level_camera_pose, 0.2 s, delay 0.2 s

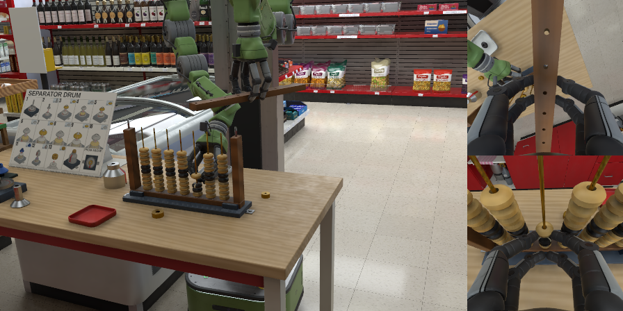R -118 493 1347, -30 65 -70, -92 0 40, 17, tips 18 -17 147, 18 16 146, -18 9 143, -18 -7 144. L 34 252 1295, 0 100 0, 59 0 -81, 28, tips 18 22 146, 18 -22 146, -18 -22 146, -18 22 146. Base. Camera 1372, -1 31 95, 100 5 0
R471623587470565430408500540017t500500500i500500500m500500500r500500500 L508563574500600500559500419028t500500500i500500500m500500500r500500500 B500500500

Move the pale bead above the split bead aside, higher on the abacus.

R471608587470565430408500540002t500507498i500490497 L508563574500600500559500419013t500477490i500533484m500531485r500469486
